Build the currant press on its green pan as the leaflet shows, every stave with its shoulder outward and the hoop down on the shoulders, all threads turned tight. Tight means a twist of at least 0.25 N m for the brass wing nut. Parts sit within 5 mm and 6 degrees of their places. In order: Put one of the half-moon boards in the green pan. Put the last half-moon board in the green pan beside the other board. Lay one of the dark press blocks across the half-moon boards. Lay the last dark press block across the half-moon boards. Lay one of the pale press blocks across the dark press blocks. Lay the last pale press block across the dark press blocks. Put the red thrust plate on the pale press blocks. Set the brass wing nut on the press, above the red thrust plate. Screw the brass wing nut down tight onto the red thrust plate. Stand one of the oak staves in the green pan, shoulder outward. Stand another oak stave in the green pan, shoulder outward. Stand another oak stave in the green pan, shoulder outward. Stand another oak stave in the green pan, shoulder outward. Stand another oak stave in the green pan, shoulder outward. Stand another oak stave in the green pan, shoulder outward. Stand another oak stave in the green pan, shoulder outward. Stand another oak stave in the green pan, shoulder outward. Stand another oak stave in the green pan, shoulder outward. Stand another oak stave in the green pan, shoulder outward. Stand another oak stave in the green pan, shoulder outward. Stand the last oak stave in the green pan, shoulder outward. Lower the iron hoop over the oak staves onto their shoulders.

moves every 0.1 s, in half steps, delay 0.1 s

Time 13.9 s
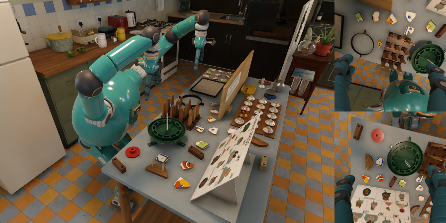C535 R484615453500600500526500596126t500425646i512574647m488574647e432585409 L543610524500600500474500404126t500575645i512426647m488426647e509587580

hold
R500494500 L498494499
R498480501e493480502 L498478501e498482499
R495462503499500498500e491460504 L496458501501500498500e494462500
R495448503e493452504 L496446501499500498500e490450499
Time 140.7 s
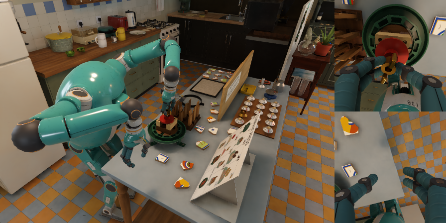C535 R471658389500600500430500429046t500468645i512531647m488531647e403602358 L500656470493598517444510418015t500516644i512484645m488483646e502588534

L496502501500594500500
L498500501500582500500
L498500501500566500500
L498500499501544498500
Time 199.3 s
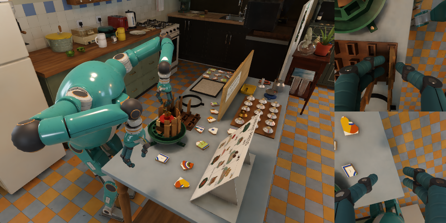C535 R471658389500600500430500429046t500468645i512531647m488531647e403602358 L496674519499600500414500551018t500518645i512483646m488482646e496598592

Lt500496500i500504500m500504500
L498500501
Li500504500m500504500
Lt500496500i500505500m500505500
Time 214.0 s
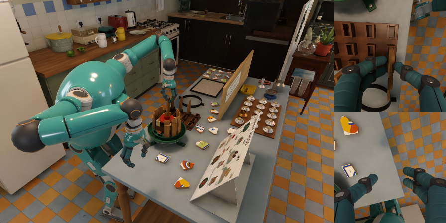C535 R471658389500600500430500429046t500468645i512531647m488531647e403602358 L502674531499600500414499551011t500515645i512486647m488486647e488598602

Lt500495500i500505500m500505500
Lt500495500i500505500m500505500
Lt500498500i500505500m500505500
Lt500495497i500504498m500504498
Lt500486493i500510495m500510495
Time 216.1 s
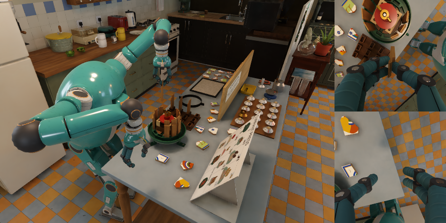C535 R471658389500600500430500429046t500468645i512531647m488531647e403602358 L493625493502600502400502496000t500509644i512492646m488492646e490570567

L470490387499450496500e480470386
L473512399499456498500e481484399
L479538419497464497500e488496420
L488570449499476498500e501512444
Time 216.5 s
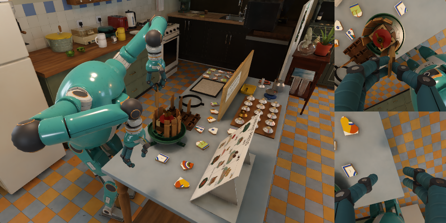C535 R471658389500600500430500429046t500468645i512531647m488531647e403602358 L487623469503600503408504461000t500509644i512492646m488492646e486563543

L495596476e515524469
L500610494498498499500e526534482
L500600500e523530486
L499578502
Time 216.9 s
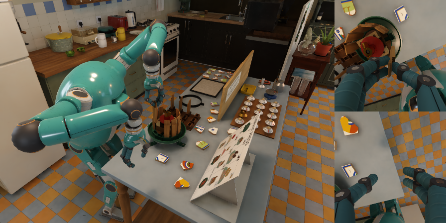C535 R471658389500600500430500429046t500468645i512531647m488531647e403602358 L485642462504600503413505451000t500509644i512492646m488492646e489568533

L500550500
L500526500
L500510500
hold
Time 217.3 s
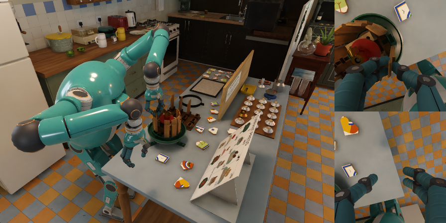C535 R471658389500600500430500429046t500468645i512531647m488531647e403602358 L485654462504600503413505451000t500509644i512492646m488492646e492572531

hold
L500506500499498502500
L500512500499496504500
L502516501
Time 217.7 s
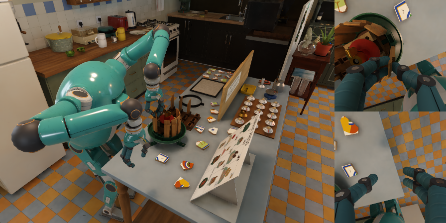C535 R471658389500600500430500429046t500468645i512531647m488531647e403602358 L485655462503600502413504450000t500509644i512492646m488492646e492572531

L500516500
L500518500
L500518500
L500518500
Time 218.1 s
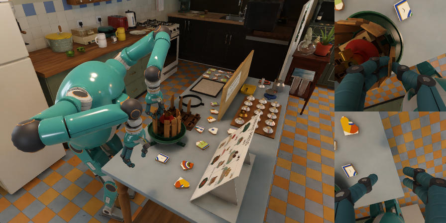C535 R471658389500600500430500429046t500468645i512531647m488531647e403602358 L485659462503600502414503449000t500509644i512492646m488492646e493574531

L500518500
hold
hold
L500502500
hold
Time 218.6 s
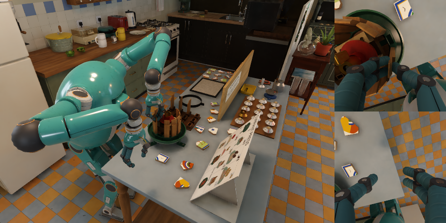C535 R471658389500600500430500429046t500468645i512531647m488531647e403602358 L485662462503600502414503450001t500510645i512491646m488491646e494575530

Lt500483491i500514493m500514493
Lt500494497i500505498m500505498
L500500500t500501500i500499500m500499500
Lt500502500i500498500m500498500
Lt500503500i500497500m500497500
Lt500504500i500496500m500496500
L500498500t500507500i500494500m500494500
L500490500
L501476498i500496500
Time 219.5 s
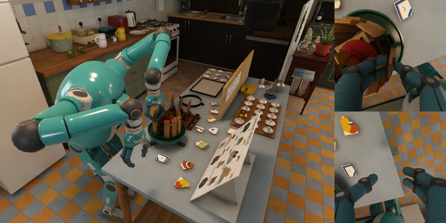C535 R471658389500600500430500429046t500468645i512531647m488531647e403602358 L485661462502600502414503450015t500517645i512485646m488485646e494575530

L500454500m500498500e487478511
L503436505500498500500e482470518
L509438519500486500500t500500501
L519452537498470499500
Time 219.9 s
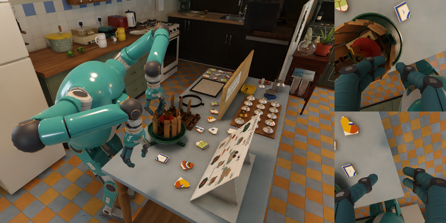C535 R471657389500600500430500429046t500468645i512531647m488531647e403602358 L485651463503600502415503448018t500518645i512483646m488483646e492571533

L532478561498450499500
L543500583498434499500
L550512595498422501500e494488588
L552516600498418501500e488490586
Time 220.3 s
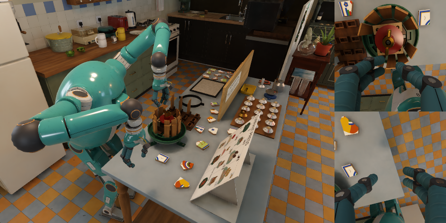C535 R471658389500600500430500429046t500468645i512531647m488531647e403602358 L495647480502600501450502414019t500518646i512483646m488483646e490567551

L552516600498418499500
L552516600498418499500e495516592
L552516602498416499500e496526593
L552518602499416502500e492528587
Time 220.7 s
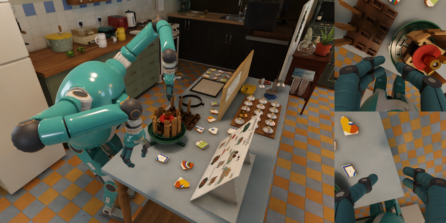C535 R471658389500600500430500429046t500468645i512531647m488531647e403602358 L505650500501600500502500400019t500518646i512483646m488483646e489567566

L552514600499418502500e488534584
L552518602499418502500e486538579
L551516598500420500500e485540575
L547520590500424500500e486540563
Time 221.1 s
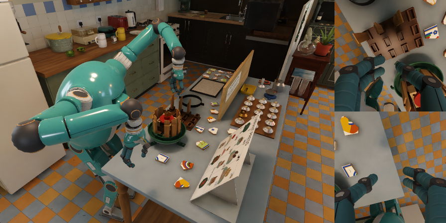C535 R471658389500600500430500429046t500468645i512531647m488531647e403602358 L516654522499600499561500420019t500518646i512483646m488483646e486575586

L537540569502442501500
L522560546502464501500
L511568520501482498500
L503572505
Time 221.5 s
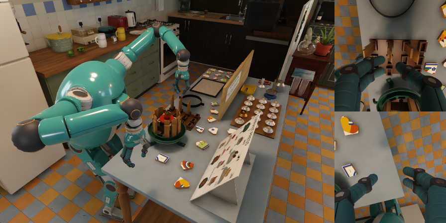C535 R471658389500600500430500429046t500468645i512531647m488531647e403602358 L523664535499600500586500449019t500518646i512483646m488483646e485583596

L500556500
L500534500
L500514500500500500500
hold
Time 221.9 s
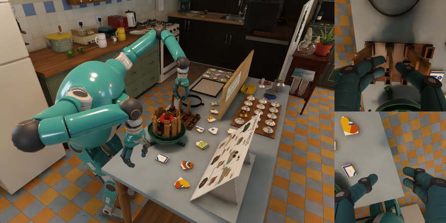C535 R471658389500600500430500429046t500468645i512531647m488531647e403602358 L523674535500600500586500449019t500518646i512483646m488483646e488586595

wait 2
L501500498t500499500
Lt500495500i500504500m500504500
L502502499t500495500
Lt500495500i500504500m500504500
Lt500495500i500505500m500504500
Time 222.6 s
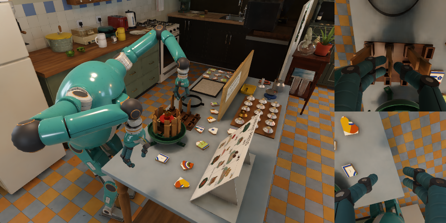C535 R471658389500600500430500429046t500468645i512531647m488531647e403602358 L523675535500600500586500449010t500513646i512486646m488486646e488587594

Lt500495500m500504500
L498498499t500495500i500505500m500504500
L500488500i500505500m500504500
L500474500t500495498i500503499m500503499e491488502
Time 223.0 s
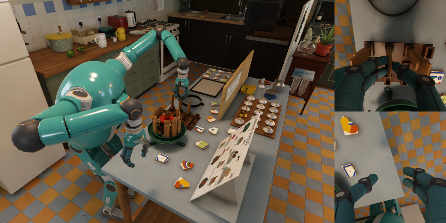C535 R471658389500600500430500429046t500468645i512531647m488531647e403602358 L523674535500600500586500449003t500510646i512490647m488489647e488586595

L500452500t500486492i500510495m500510495e484480504
L497436495500504500500t500477487i500516492m500516492
L488438476500516500500t500476485i500518490m500518491
L478452452502528501500t500477486i500519490m500519491
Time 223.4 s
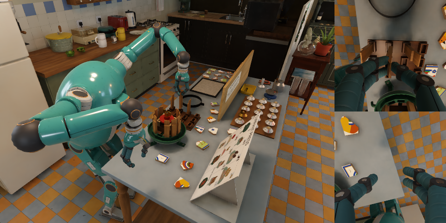C535 R471658389500600500430500429046t500468645i512531647m488531647e403602358 L523663534500600499585500447000t500508645i512490646m488490646e485583595

L465470426504546501500i500519491
L454482406504560501500e526472430
L450486398504564501500e527472418
L449484396503566503500e527476412
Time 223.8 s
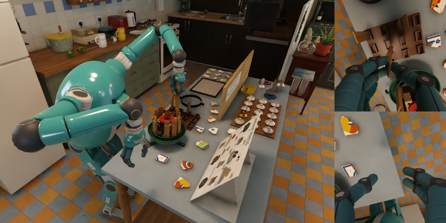C535 R471658389500600500430500429046t500468645i512531647m488531647e403602358 L514657517500600502560502420000t500507645i512491646m488490646e489578586

L449484396503566503500e526484410
L451488401503562503500e522490409
L459490418503552505500e514494421
L469490435501542504500
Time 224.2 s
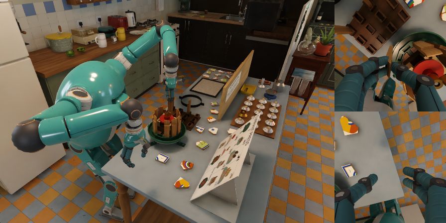C535 R471658389500600500430500429046t500468645i512531647m488531647e403602358 L504654495499600506516506401000t500507645i512491646m488490646e494574566

L480500461499526502500
L490506483500512500500
L497506495
hold
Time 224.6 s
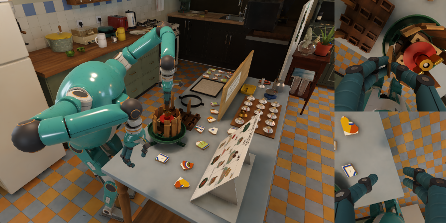C535 R471657389500600500430500429046t500468645i512531647m488531647e403602358 L500654488499600507499507400000t500507645i512491646m488490646e496574556

hold
L502508499500498500500
L503514497500496500500
L501516498
L500516500500498500500
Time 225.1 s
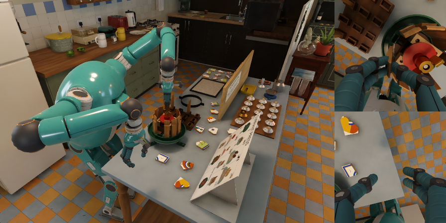C535 R471658389500600500430500429046t500468645i512531647m488531647e403602358 L500656487499600506501506400000t500507645i512491646m488490646e496575555

L500518500
L500520500
L500520500
L500518500
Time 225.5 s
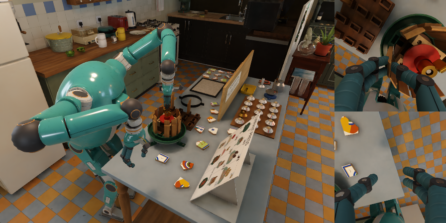C535 R471658389500600500430500429046t500468645i512531647m488531647e403602358 L500660488499600506501507400000t500507645i512491646m488490646e497576554

L500510500
Lt500478488
hold
hold
Lt500488495i500510496m500510496
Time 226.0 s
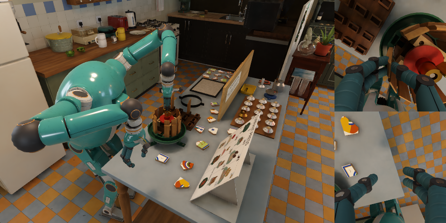C535 R471658389500600500430500429046t500468645i512531647m488531647e403602358 L500662488499600506501506400001t500508645i512490646m488490646e498577554

L500500500t500500499i500501500m500500501
Lt500501500i500498500m500498500
L500500500t500502500i500497500m500497500
Lt500503499i500496499m500496499
L500498500t500508500i500493500m500493500
L500488500t500508500i500495500m500495500
L500474500m500498500
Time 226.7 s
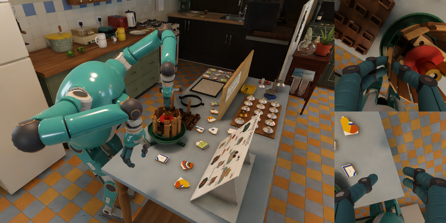C535 R471658389500600500430500429046t500468645i512531647m488531647e403602358 L500662488499600507501507400010t500513645i512486646m488485646e498577554

L502448501
L505428505500496500500e477470514
L521430523501484498500
L539448545499468498500
